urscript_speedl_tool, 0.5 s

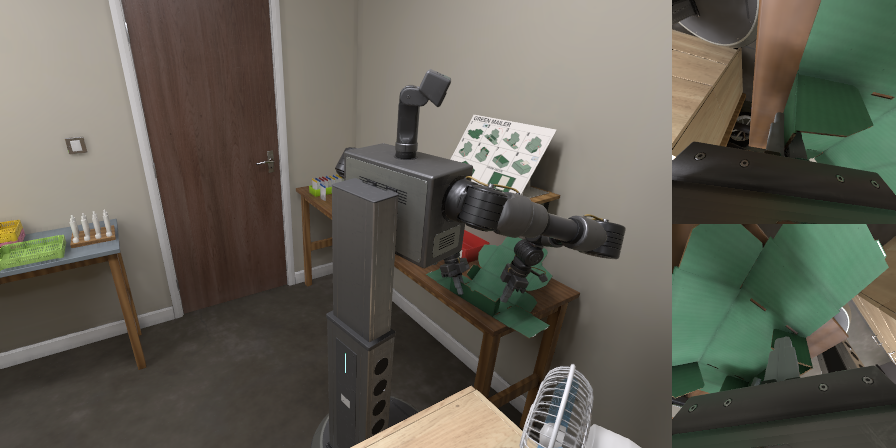R 619 863 1234, -21 97 8, -7 7 -100, 0. L 493 897 1335, 28 88 -39, 84 -3 54, 3. Base. Camera 928, 0 41 91, 100 1 0

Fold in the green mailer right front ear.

speedl(in_tool([0.077, 0.041, -0.066, 0.70, 0.37, 0.00]), a=5) # right
rq_move(254) # right
speedl(in_tool([0.000, 0.000, 0.000, 0.00, 0.00, 0.00]), a=5) # left
rq_move(252) # left
set_base([0.000, 0.000, 0.000])
